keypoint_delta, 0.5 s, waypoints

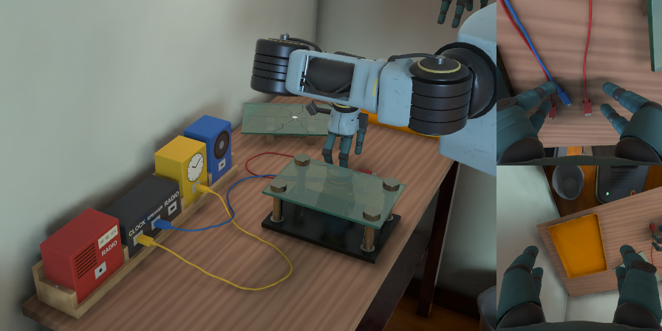R 511 521 1535, 0 100 0, -70 0 -71, 112, tips 19 -66 131, 19 66 131, -19 66 131, -19 -66 131. L 222 779 1297, 5 100 3, 46 -6 89, 62, tips 19 38 123, 19 -39 124, -19 -52 131, -19 40 125. Base. Camera 1599, 0 52 85, 100 -1 0

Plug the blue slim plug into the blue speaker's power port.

R500500500 L483499491460506472513497512t500485486i500514485m500500500r500486484 B500500500
